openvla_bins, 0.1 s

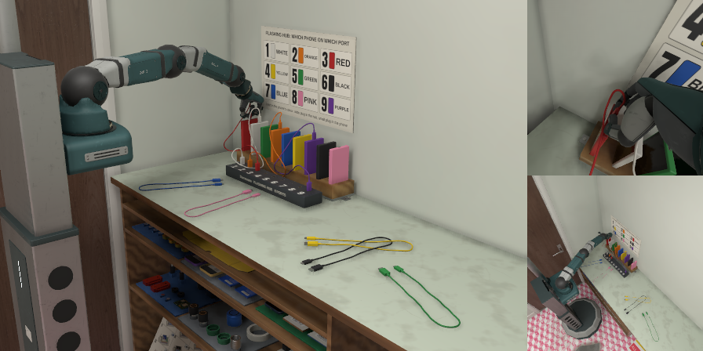R -50 -213 2414, -15 79 60, 81 -25 53, 2, tips 18 35 106, 19 58 107, 6 45 63. Base. Camera 732, -1 -95 -32

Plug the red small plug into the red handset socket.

128 128 128 128 128 128 1 128 128 128 128 128 128 128 128 128 128 128 128
